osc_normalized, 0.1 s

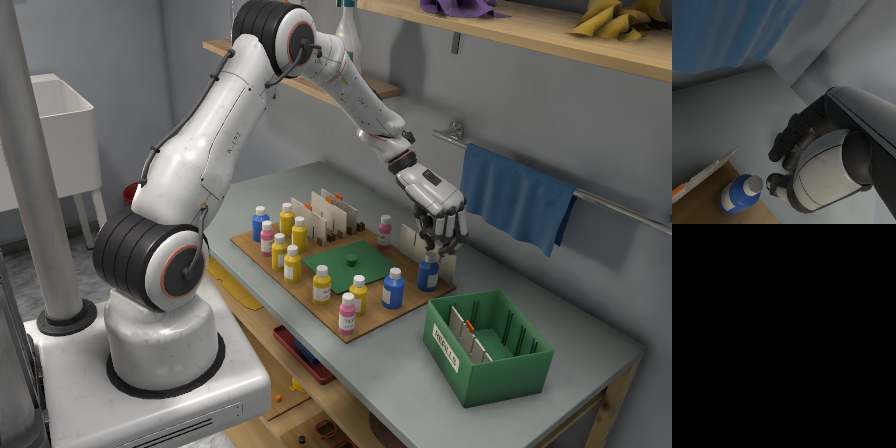R 691 147 141, 4 -8 -100, 49 -87 9, 13, tips 21 49 176, 34 84 178, 9 84 177, -14 57 94, -30 55 84. Base. Camera -40 -658 787, 44 75 -50, 88 -48 4

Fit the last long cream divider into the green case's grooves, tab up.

[0.015, 0.040, -0.001, 0.002, 0.001, 0.115, 0.81, 0.000, 0.000, 0.000, 0.000, 0.000, 0.000, 0.000, 0.000, 0.000, 0.000, 0.000, 0.000, 0.000, 0.000, 0.000, 0.000, 0.000, 0.000]
